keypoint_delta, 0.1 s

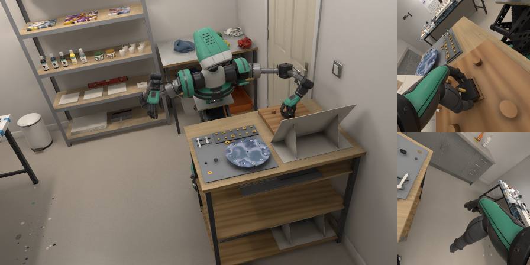R -386 1065 1722, 0 100 0, -21 0 -98, 96, tips 15 -12 123, 21 106 124, 4 106 125, -13 107 122, -28 104 102. L 439 1183 1742, 0 100 1, 97 0 22, 50, tips 15 -12 125, 24 -77 125, 7 -78 125, -10 -43 56, -22 -42 51. Base. Camera 1246, -7 59 81, 99 12 0

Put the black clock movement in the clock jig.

R500500500t500500500m500500500r500500500 L499500500485501497514501504t502471495i499513498m499513497r500500500l500500500 B500500500
